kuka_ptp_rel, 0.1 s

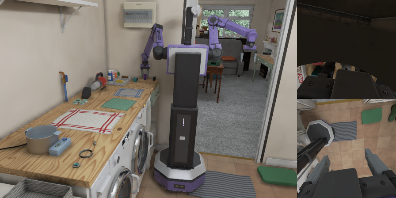R joints 154 -12 -103 131 47 -81 -90, 76 -516 1210, 0 0 -100, 0 -100 0, 94. L joints 137 4 -26 112 39 -35 -45, 428 410 960, 1 0 -100, -10 -100 0, 49. Torso joints 836. Base. Camera -1886 112 1509, 94 10 -33, 11 -99 1

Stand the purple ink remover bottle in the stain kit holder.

L: PTP_REL {A1 0.01, A2 0.03, A3 0.02, A4 -0.01, A5 -0.07, A6 0.02, A7 -0.13}
L: GRIP(46.8)
